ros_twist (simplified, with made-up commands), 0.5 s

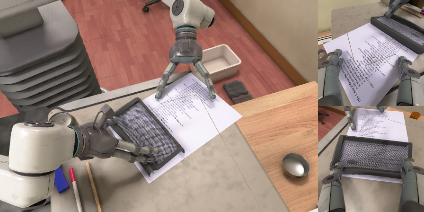R 557 124 54, -13 70 -71, 97 23 5, 126, tips 0 -75 146, 12 74 147, -12 74 147. L 511 313 46, 67 -47 -57, -61 -79 -5, 126, tips 0 74 146, 12 -74 147, -12 -75 146. Camera 875 51 571, -55 27 -79, 51 86 -7

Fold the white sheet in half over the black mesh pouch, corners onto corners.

right_twist: {linear: {x: 0.000, y: -0.002, z: -0.001}, angular: {x: 0.00, y: 0.00, z: 0.01}}
right_gripper: {position: 0.126}
right_thumb: {thumb_x: 0.000, thumb_y: 0.000, thumb_z: 0.000}
right_index: {index_x: 0.000, index_y: 0.000, index_z: 0.000}
right_middle: {middle_x: 0.000, middle_y: 0.000, middle_z: 0.000}
left_twist: {linear: {x: -0.003, y: -0.001, z: 0.002}, angular: {x: -0.01, y: 0.00, z: 0.00}}
left_gripper: {position: 0.126}
left_thumb: {thumb_x: 0.000, thumb_y: 0.002, thumb_z: -0.001}
left_index: {index_x: 0.000, index_y: 0.000, index_z: 0.000}
left_middle: {middle_x: 0.000, middle_y: 0.002, middle_z: 0.002}
